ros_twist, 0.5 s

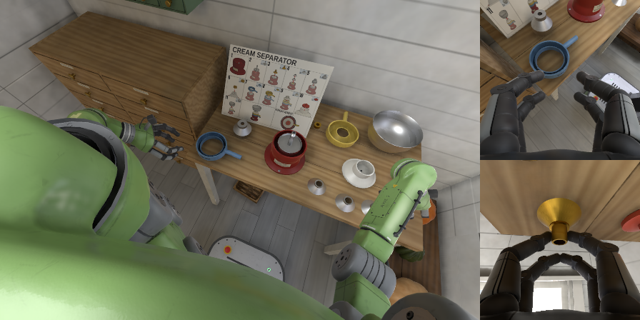R 509 -472 51, 10 -61 -79, 99 17 0, 18, tips 18 -17 145, 18 17 145, -18 6 141, -18 -6 141. L 355 393 153, 47 -49 -73, -72 -69 -1, 47, tips 18 31 147, 18 -31 147, -18 -31 147, -18 31 147. Base. Camera 92 26 736, 44 19 -88, 40 -92 0

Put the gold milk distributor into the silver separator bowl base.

right_twist: {linear: {x: 0.011, y: 0.094, z: 0.084}, angular: {x: 0.07, y: 0.05, z: 0.24}}
right_gripper: {position: 0.003}
right_thumb: {thumb_x: 0.000, thumb_y: 0.000, thumb_z: 0.000}
right_index: {index_x: 0.000, index_y: -0.003, index_z: -0.001}
right_middle: {middle_x: 0.000, middle_y: -0.002, middle_z: 0.002}
right_ring: {ring_x: 0.000, ring_y: 0.002, ring_z: 0.002}
left_twist: {linear: {x: 0.000, y: 0.000, z: 0.000}, angular: {x: 0.00, y: 0.00, z: 0.00}}
left_gripper: {position: 0.047}
left_thumb: {thumb_x: 0.000, thumb_y: 0.000, thumb_z: 0.000}
left_index: {index_x: 0.000, index_y: 0.000, index_z: 0.000}
left_middle: {middle_x: 0.000, middle_y: 0.000, middle_z: 0.000}
left_ring: {ring_x: 0.000, ring_y: 0.000, ring_z: 0.000}
cmd_vel: {linear: {x: 0.000, y: 0.000}, angular: {z: 0.000}}
